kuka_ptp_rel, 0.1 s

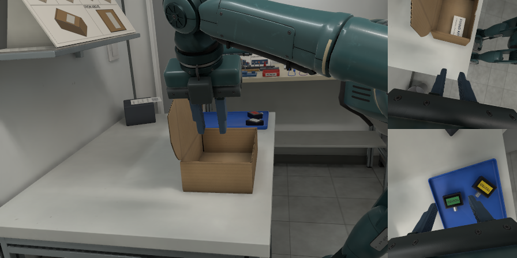R joints 95 42 -92 73 -94 82 -146, 605 -290 67, 21 -1 -98, -5 -100 0, 68. L joints 129 71 -110 97 -55 95 -59, 415 328 201, 0 -38 -92, -100 -2 0, 26. Torso joints 382. Base. Camera 298 901 387, 24 -92 -31, -97 -23 -8

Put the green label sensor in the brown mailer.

R: PTP_REL {A1 -0.04, A2 -0.11, A3 -0.02, A4 -0.21, A5 0.02, A6 -0.03, A7 -0.10}
L: PTP_REL {A1 -0.08, A2 -0.11, A3 -0.03, A4 -0.13, A5 0.01, A6 -0.04, A7 -0.06}
